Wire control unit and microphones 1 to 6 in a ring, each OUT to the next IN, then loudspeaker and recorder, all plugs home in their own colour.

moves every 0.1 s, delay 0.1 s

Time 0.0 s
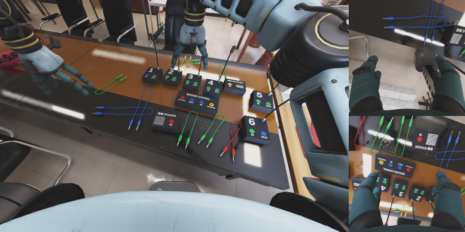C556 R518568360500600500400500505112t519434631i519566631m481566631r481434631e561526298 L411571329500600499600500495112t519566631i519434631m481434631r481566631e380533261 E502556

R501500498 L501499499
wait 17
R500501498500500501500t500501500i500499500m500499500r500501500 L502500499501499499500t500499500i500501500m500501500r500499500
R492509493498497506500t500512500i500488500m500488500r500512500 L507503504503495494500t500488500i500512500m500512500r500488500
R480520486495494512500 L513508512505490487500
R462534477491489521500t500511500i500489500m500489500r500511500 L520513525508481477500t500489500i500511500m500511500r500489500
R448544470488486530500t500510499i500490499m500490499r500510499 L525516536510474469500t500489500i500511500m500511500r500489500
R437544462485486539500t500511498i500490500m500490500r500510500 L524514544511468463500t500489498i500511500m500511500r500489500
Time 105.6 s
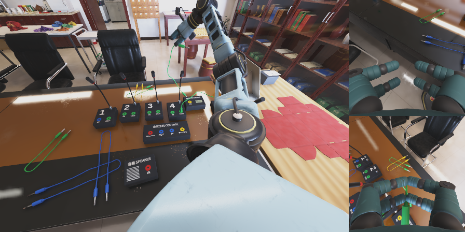C549 R502551430437571533546499589000t519496610i519506610m481505609r481491608e552551347 L375602205451570553573500568024t519520609i519479609m481480609r481521609e452562118 E445549

R493432449500496501500
R498447436500496501500e522495494
R502463425500496501500
R505479417500496500500
R506489413499495500500
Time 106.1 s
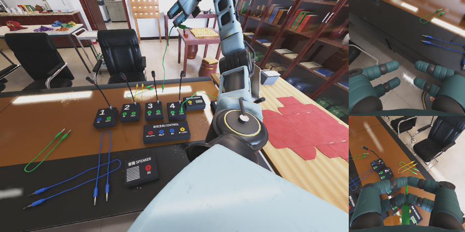C549 R501528408435569531542499591000t519496610i519506610m481505609r481491608e555547346 L375602205451570553573500568024t519520609i519479609m481480609r481521609e452562118 E445549

R501495410
R495498410498494500500e548494467
R481500415498494500500
R465500422498493500500
R449500434498493500500
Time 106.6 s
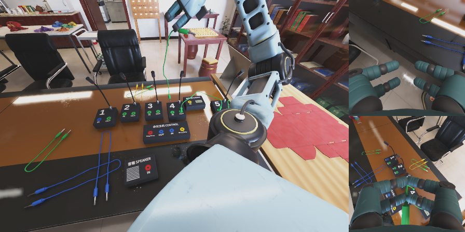C549 R498526375434569528537498593000t519496610i519506610m481505609r481491608e576546334 L375602206451570553573500568024t519520609i519479609m481480609r481521609e451562118 E445549

R435501444498492500500
R428501452498492500500
R424500455499493500500
R423499457499494501500e420502529
R423498456e421497520
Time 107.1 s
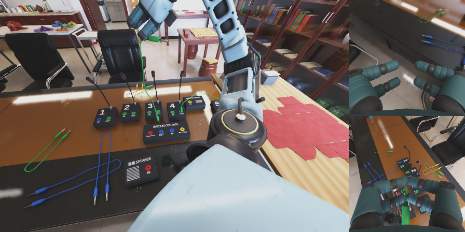C549 R472526354432570521529499596000t519496610i519506610m481505609r481491608e559548344 L375602205451570553573500568024t519520609i519479609m481480609r481521609e452562118 E445549

R424499456500497501500e424492511
R425499457e424488503
R428499459e430488497
R433499462
R440499466
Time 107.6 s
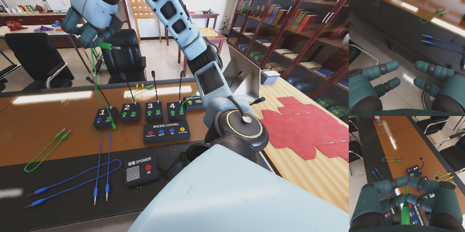C549 R442526338432571518526500597000t519496610i519506610m481505609r481491608e529545349 L375602205451570553573500568024t519520609i519479609m481480609r481521609e452562118 E445549

R447499471
R456500476
R463500480500501501500
R471500484
R478500488
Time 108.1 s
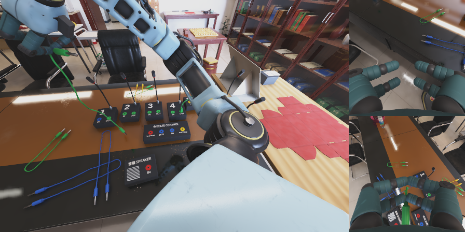C549 R422526328432570519526499597000t519496610i519506610m481505609r481491608e509540345 L375602205451570553573500568024t519520609i519479609m481480609r481521609e452562118 E445549

R486500492
hold
hold
hold
hold
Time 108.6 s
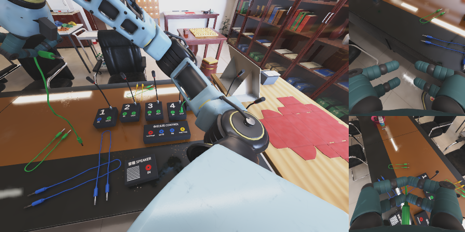C549 R417526325431570519526500596000t519496610i519506610m481505609r481491608e504539342 L375602205452570553573500568024t519520609i519479609m481480609r481521609e452562118 E445549

hold
hold
R503499501
R503499502
hold
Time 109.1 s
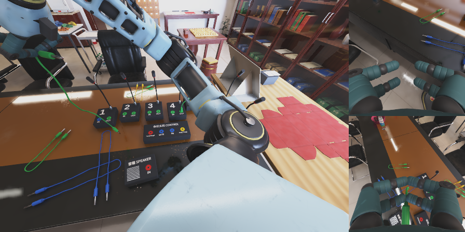C549 R417526325431570519526500596000t519496610i519506610m481505609r481491608e504539342 L375602205452570553573500568024t519520609i519479609m481480609r481521609e452562118 E445549

hold
hold
hold
hold
B500502499
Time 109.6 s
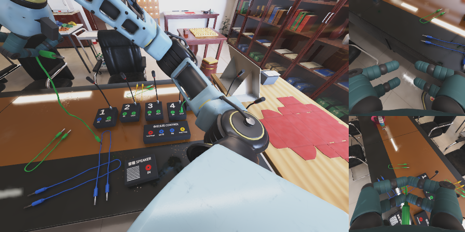C549 R417526326431570519526500596000t519496610i519506610m481505609r481491608e504539343 L375602205452570553573500568024t519520609i519479609m481480609r481521609e452562118 E445549

B501506497
B502511493
B502516490
B503521486
B504527483
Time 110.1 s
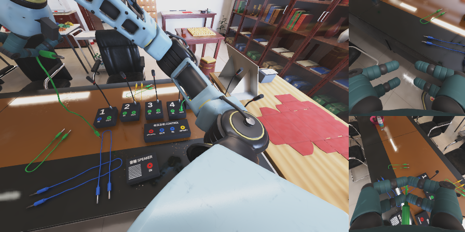C549 R417526326431570519526500596000t519496610i519506610m481505609r481491608e504539343 L375602205451570553573500568024t519520609i519479609m481480609r481521609e453562118 E445549

B504532480
B505536478
B506540475
B507545472
B507549470
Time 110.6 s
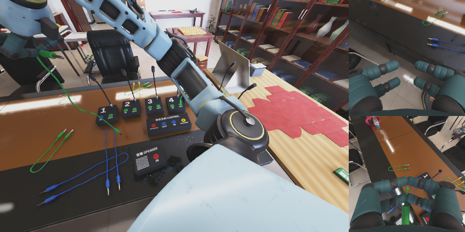C549 R417526326431570519526500596000t519496610i519506610m481505609r481491608e504539344 L375602205451570553573500568024t519520609i519479609m481480609r481521609e455562119 E445549

B508552468
B509555465
B510559463
B510562462
B510564460
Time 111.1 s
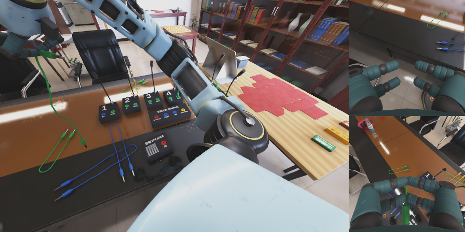C549 R417526326431570519526500596000t519496610i519506610m481505609r481491608e504539345 L375602205451570553573500568024t519520609i519479609m481480609r481521609e456562120 E445549

B511565459
B511567458
B511568458
B511569457
B512569456
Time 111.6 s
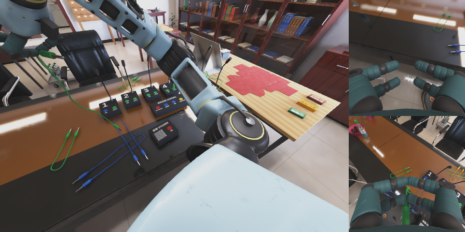C549 R417526326431570519526500596000t519496610i519506610m481505609r481491608e505540345 L375602206452570553573500568024t519520609i519479609m481480609r481521609e456562120 E445549

B512569456
B512568457
B511568458
B511567459
B510565460
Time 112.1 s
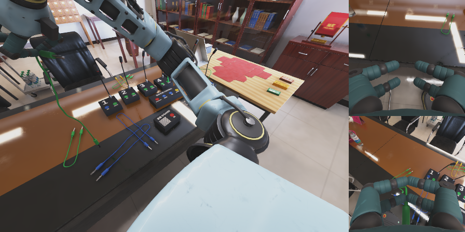C549 R417526326431570519526500596000t519496610i519506610m481505609r481491608e505540345 L375602206452570553573500568024t519520609i519479609m481480609r481521609e456562120 E445549

B510562461
B510560462
B509557464
B508554466
B508551468
